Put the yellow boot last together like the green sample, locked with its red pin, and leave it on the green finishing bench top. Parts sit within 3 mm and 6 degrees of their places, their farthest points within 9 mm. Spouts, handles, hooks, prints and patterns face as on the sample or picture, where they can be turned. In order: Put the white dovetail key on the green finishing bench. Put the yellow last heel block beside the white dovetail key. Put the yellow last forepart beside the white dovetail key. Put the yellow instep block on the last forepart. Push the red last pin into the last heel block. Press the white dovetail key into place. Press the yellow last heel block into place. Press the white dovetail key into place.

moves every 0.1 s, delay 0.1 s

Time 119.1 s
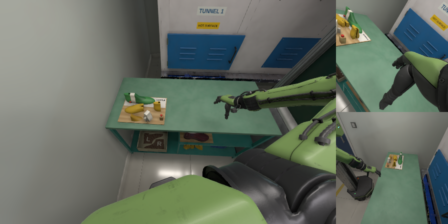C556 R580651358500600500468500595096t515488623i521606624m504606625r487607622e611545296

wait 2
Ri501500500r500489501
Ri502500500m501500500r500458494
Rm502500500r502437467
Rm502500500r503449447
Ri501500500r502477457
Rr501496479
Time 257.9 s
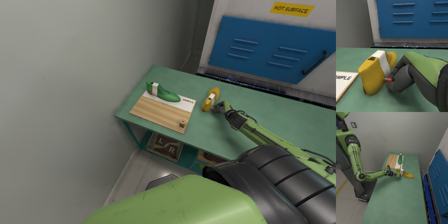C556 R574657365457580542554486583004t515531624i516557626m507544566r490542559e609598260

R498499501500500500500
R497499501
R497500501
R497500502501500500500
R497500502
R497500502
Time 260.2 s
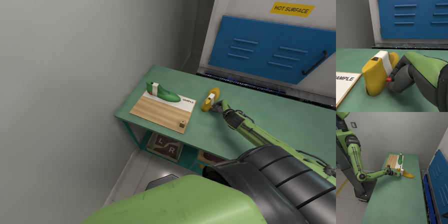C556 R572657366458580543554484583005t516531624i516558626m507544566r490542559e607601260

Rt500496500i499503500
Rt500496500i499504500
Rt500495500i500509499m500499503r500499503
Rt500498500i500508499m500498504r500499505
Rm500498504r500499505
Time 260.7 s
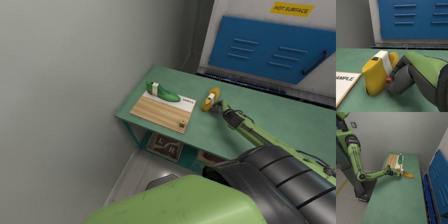C556 R572657366458580543554484583013t516525624i515565625m507543567r490541560e607601260

Rt499501500m500499503r500499504
Rm500500502r500499503
Rt499500500m500500502
Rm500501502
Ri500499500
hold
R500499500m499501501
R503495496498500496500
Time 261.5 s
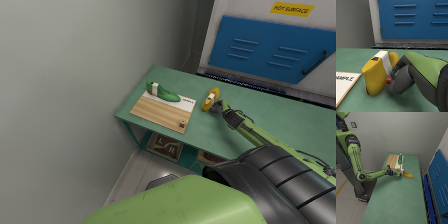C556 R572657366458580543554484583015t515526624i515568625m507542573r490540566e607601260

R506491493497499491500m500501501
R506486491496499486500
R505483492496499484500
R503479494496500482500
R501477497497500481500
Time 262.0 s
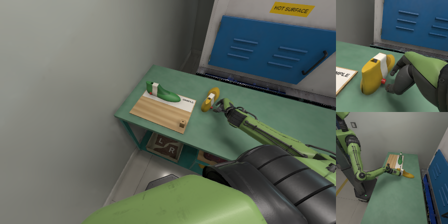C556 R575651363475589538549478584015t515526624i516568625m507543574r490540566e611594262

R498473501498501481500
R496471503498501482500
R491469506497501482500
R487469509496500483500
R479473514494498486500
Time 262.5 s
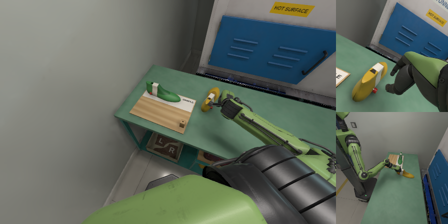C556 R574637364506594534542467585015t515526624i516568625m507543574r490540566e609596267

R473479517492495489500
R465487522491491492500
R461495526490488494500
R461506529490486496500
R466516530490485496500
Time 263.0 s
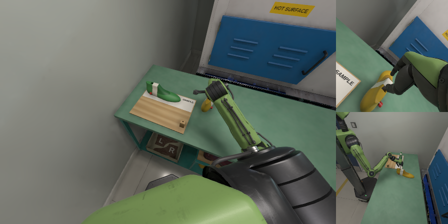C556 R558630374517596521524475594015t515526624i516568625m507543574r490540566e584616281

R475527528489485494500
R484534524489487493500
R495538518489490493500
R504538513489492493500
R510533508490494493500
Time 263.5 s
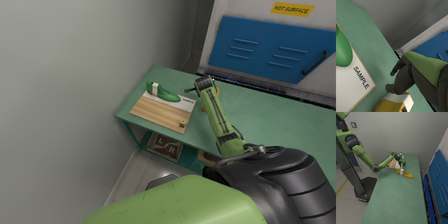C556 R549646386524597506501494600015t515526624i516568625m507543574r490540566e563621292

R512527504491496494500
R512521501493497495500
R510515500494498496500
R507508500
hold
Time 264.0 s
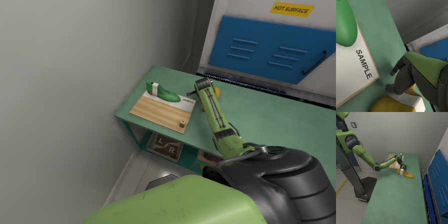C556 R555657387533594494495509599015t515526624i516568625m507543574r490540566e560620296

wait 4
R501500500
hold
hold
hold
R502500498500500499500
R504500497
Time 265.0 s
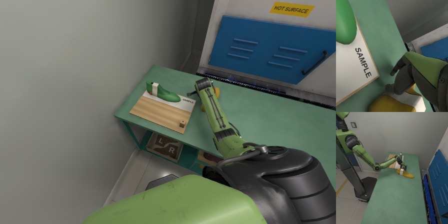C556 R556658387533594494495508600015t515526624i516568625m507543574r490540566e560620296

R504500497
R503499498
hold
R501500499500500500500
hold
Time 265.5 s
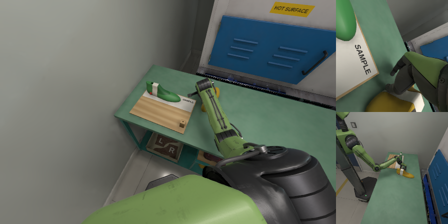C556 R557657386535594494495508600015t515526624i516568625m507543574r490540566e561620295

hold
Rt500499501
hold
R499499501
R492493505500499501500t499498500
R484486510500498502500
R479475513500497502500
R480468513500496501500t500501500
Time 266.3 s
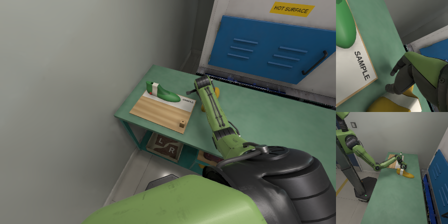C556 R553654388533594494494508599016t515525625i516568625m507543574r490540566e559619297

R493460506500496497500t500501500
R507456497500497494500
R513453493500497493500
R511453493500497493500
R504453497500497495500
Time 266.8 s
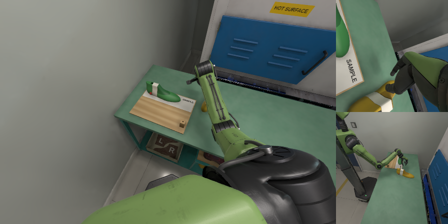C556 R553632389540592497488509599015t515526625i516568625m507543574r490540566e558615303

R498457500500497496500
R500462500500497497500
R504470498500498496500
R504482498
hold
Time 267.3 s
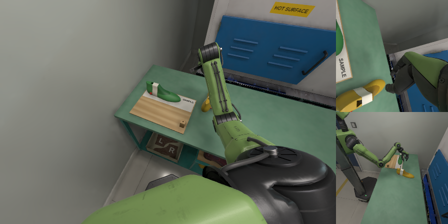C556 R555613388546589500483509598015t515526625i516568625m507543574r490540566e559609310

hold
R500500500
R500501499500499499500
R500507494500496497500
R500515488501492495500
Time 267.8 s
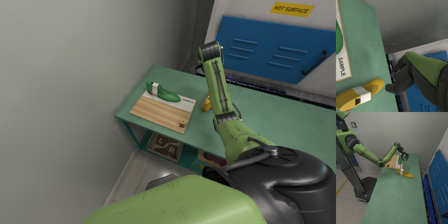C556 R555612388547588500482509598015t515526625i516568625m507543574r490540566e559608310

R497520483501489493500
R494522480500486492500
R490522478500485492500
R489522476500484492500
R490521474500484492500
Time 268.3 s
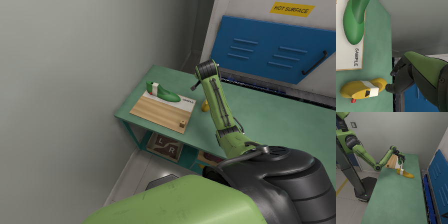C556 R552624378558580514460513591015t515526625i516568625m507543574r490540566e563619295

R491521472500484492500
R493520470500484492500
R496520469499485491500
R499519469498485490500
R502520471498485490500
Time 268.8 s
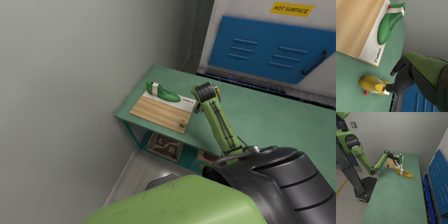C556 R550633365563572530441520578015t515526625i516568625m507543574r490540566e568625281

R505521474498486490500
R507522477498487490500
R508523484497487489500
R509524490497488490500
R509524496497490491500
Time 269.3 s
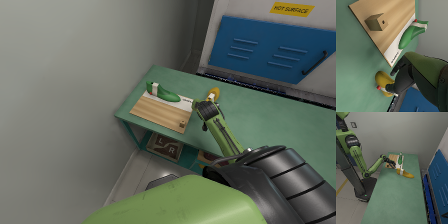C556 R553643354567561544428535560015t515526625i516568625m507543574r490540566e576626264

R508523501497491492500
R506521504498493493500
R504518504498494495500
R502511502
hold
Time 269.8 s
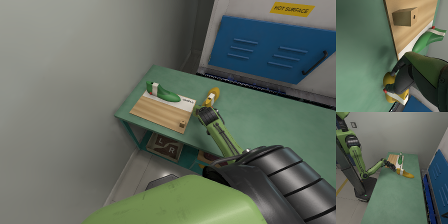C556 R557654355567554550426546549015t515526625i516568625m507543574r490540566e577626259

R500501500
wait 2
R501499502
R502499504501500499500
R503500504
R502500503
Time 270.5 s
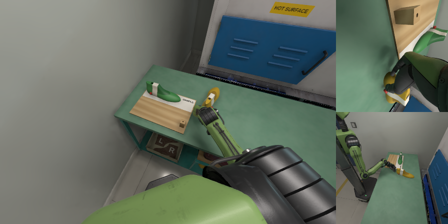C556 R557654356567554550426546549015t515526625i516568625m507543574r490540566e577626259

R501500503
R501500503
R502500503
R502500503500501500500i499500501
hold
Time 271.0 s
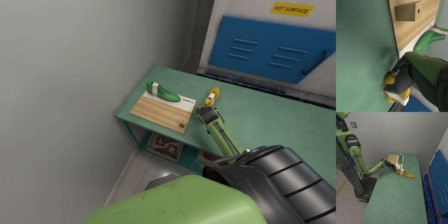C556 R558654357568553551427547549015t515526625i516568625m507543574r490540566e578626260

hold
Ri499501500
hold
R500499499
R501495493501503503500
R502491486503507507500i500500499
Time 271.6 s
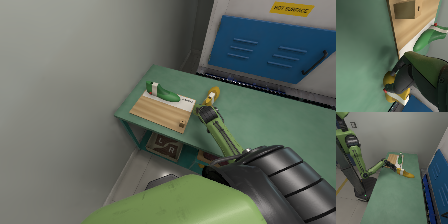C556 R558654357568553550427547550015t515526625i514568626m507543574r490540566e578626261

R503487482504510510500
R503485482504512511500
R504483486505513512500
R504483490505513512500
R505483494505513512500
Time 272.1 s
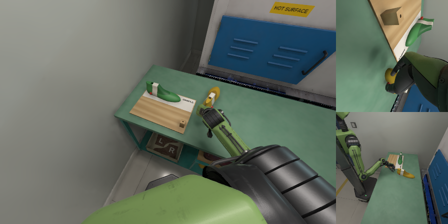C556 R560647349566563541431528567015t515526625i515568625m507544574r490540566e589619257

R505484497505514512500
R506484501506514512500
R507485503506514512500
R507486505506513511500
R508488507506513511500
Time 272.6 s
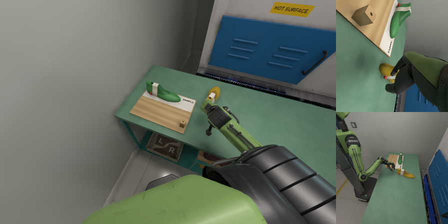C556 R562640348561572533444509582015t515526625i515568625m507544574r490540566e596613259

R508489509506514511500
R509490510506514512500
R510492511506514512500
R511494511506513511500
R511495510506513511500
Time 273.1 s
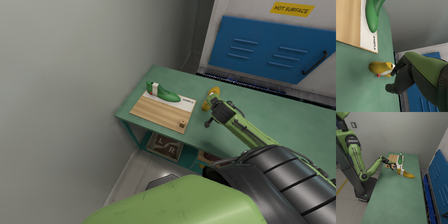C556 R566635352552581528465490593015t515526625i515568625m507544574r490540566e602606264

R510497510506513512500
R510499510506513512500
R511500510505513512500
R511503510505513512500
R511505509505513513500
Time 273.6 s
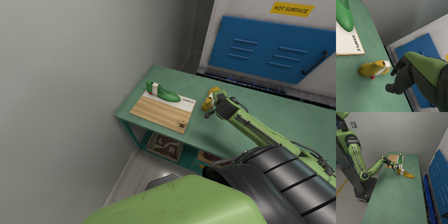C556 R572635358539589525495475597015t515526625i515568625m507544574r490540566e606601268

R511507508505513513500
R510508507505513513500
R510510507505512513500
R510512507505512513500
R510513506504512513500
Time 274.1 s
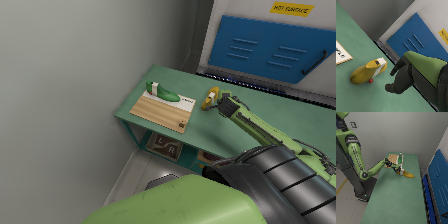C556 R577640362522594526523469592015t515526625i515568625m507544574r490540566e607600268

R508514506504512514500
R508515506505512514500
R507516507505511514500
R507516508504511514500
R506516509505511514500
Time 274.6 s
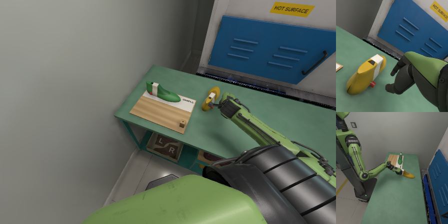C556 R580647365506595529547471584015t515526625i515568625m507544574r490540566e605602267

R504514511505510513500
R503513511504509512500
R501510512504508511500
R500508512504507510500
R499505511503505508500
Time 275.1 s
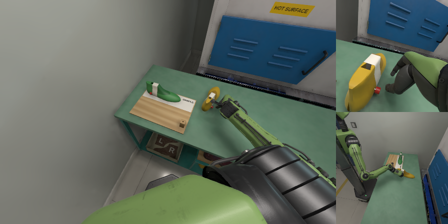C556 R581654371490592537566479572015t515526625i515568625m507544574r490540566e600607267

R500503509503504506500
R500501505
hold
hold
hold
R498500502
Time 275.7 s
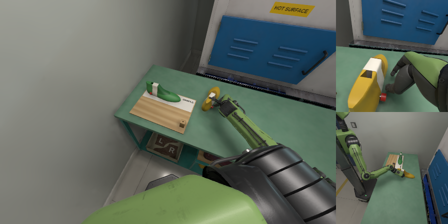C556 R581656375484590541572482567015t515526625i515568625m507544574r490540566e597610269

R496500503
R496500503
R497500502500500500500
R498500501
hold
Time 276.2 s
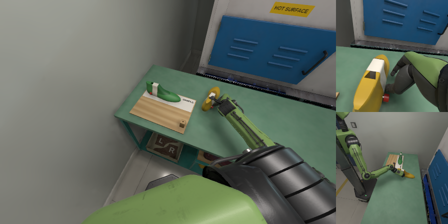C556 R579656376484590541572482567015t515526625i515568625m507544574r490540566e596611269

hold
R499500500
R499500501
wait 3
Rt501500500
R499500501
hold
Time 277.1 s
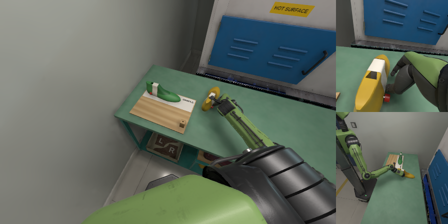C556 R579656376484590541572482567015t514526624i515568625m507544574r490540566e595612270

Rt502499500
hold
hold
R509497491500500498500
R516493482499499495500
R516486472497497491500
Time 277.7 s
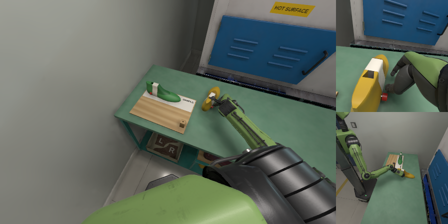C556 R581655374485590541571481568015t516525624i515568625m507544574r490540566e597611269

R509479466495495488500t499500500
R499472466494494485500
R491469468493494483500
R491469468493495483500
R495471466493495483500
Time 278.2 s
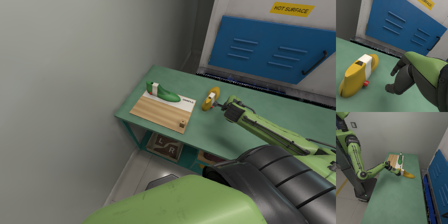C556 R583642357505595532559472576016t515525624i515568625m507544574r490540566e612592266

R498474467494495483500
R497478468494495484500
R495481472495495486500
R495483477496496489500
R497489487497498493500
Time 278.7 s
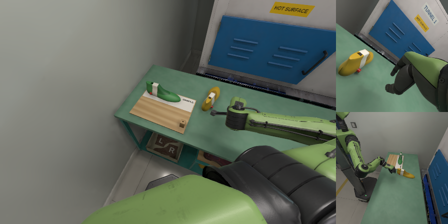C556 R582630342527593525543465583016t515525624i515568625m507544574r490540566e619569274

hold
hold
hold
R500500500
hold
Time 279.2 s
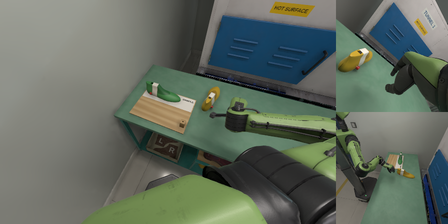C556 R582628339531592523541465584016t515525624i515568625m507544574r490540566e619567275

hold
hold
hold
hold
hold
